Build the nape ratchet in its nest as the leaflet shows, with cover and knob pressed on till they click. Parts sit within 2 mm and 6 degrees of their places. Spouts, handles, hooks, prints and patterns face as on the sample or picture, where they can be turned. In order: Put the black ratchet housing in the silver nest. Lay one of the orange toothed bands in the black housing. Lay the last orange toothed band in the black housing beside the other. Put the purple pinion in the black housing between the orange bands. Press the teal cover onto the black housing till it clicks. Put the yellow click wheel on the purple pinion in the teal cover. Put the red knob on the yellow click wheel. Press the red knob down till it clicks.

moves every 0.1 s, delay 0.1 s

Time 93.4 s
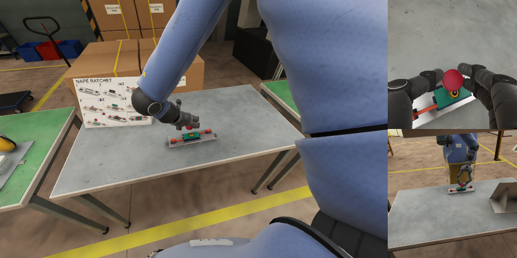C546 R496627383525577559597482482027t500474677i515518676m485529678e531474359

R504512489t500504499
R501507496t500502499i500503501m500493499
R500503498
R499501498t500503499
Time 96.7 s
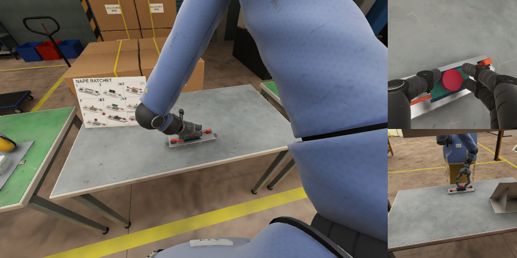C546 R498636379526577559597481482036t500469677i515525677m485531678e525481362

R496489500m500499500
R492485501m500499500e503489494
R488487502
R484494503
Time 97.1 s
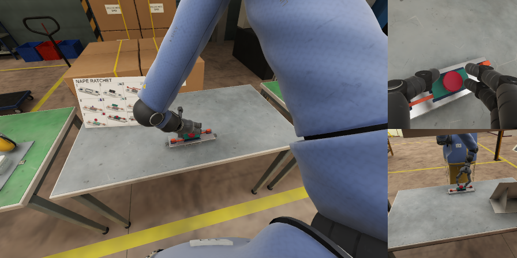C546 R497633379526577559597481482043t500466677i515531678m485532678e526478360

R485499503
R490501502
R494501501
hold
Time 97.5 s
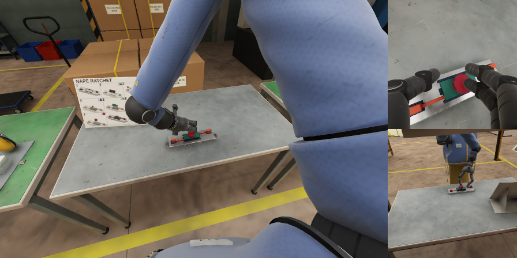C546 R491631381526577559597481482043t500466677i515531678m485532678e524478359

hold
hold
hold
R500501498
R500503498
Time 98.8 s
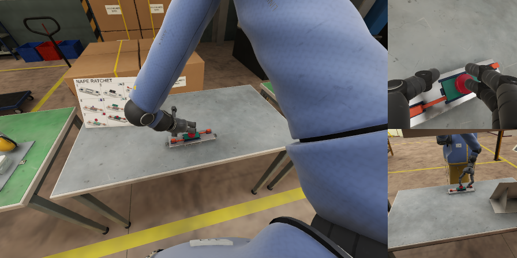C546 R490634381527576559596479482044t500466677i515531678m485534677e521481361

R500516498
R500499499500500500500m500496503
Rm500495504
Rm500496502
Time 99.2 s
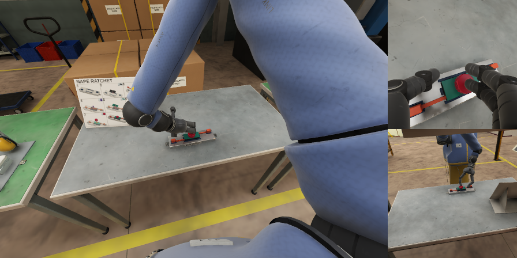C546 R490634381529576559596476483044t500466677i515531678m485534677e519481360

Rm500498501
Rm500499500
hold
R499500499t500495500i500506500m500506500
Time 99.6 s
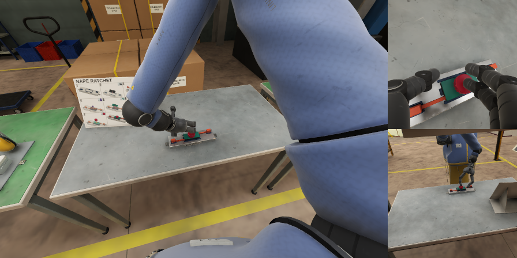C546 R491633381529576559596477483042t500466677i515531678m485531679e520480360

R499497499t500488500i500513500m500515500
R499493499m500517500
R499487498m500511500
R498481496m500503500
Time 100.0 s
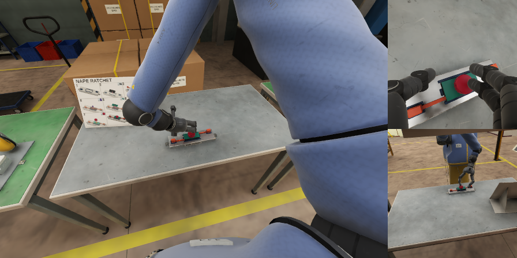C546 R490632381528576559596478482062t500457677i515541678m485543679e521479359

R495471492e501470481
R493463488t500499500m500498500e495457467
R491460483m500499499e498460468
R491463481e504471476
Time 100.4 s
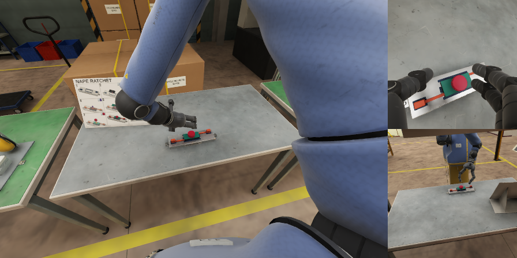C546 R489621378528576559596478483068t500454677i515544678m485546679e520467350

R491471484e505479483
R493479488
R495486491
R497492493
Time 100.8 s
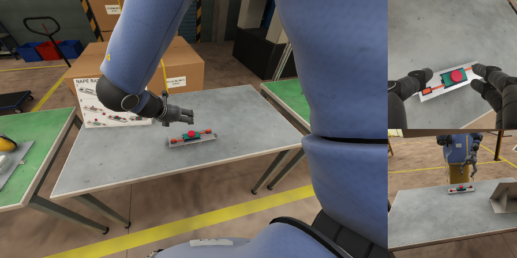C546 R485608372528576559596478483068t500454677i515544678m485545678e522456341

hold
hold
R499499499
hold
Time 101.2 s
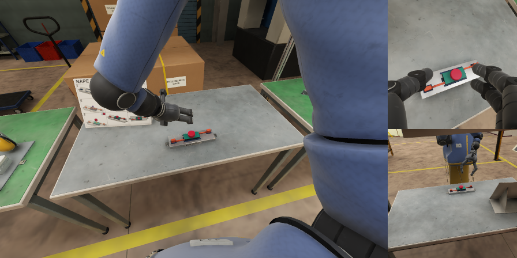C546 R485606370528576559596478483068t500454677i515544678m485545678e522454340

hold
hold
hold
hold
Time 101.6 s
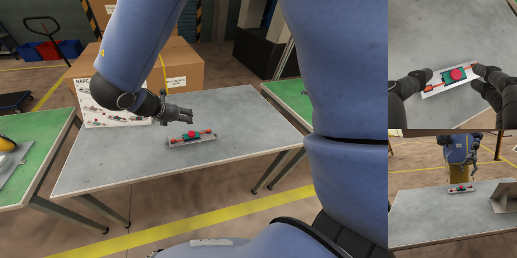C546 R485606370528576559596478483068t500454677i515544678m485545678e522454340

hold
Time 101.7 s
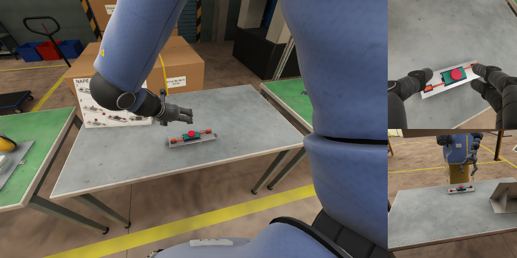C546 R485606370528576559596478483068t500454677i515544678m485545678e522454340

hold
hold
hold
hold
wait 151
done
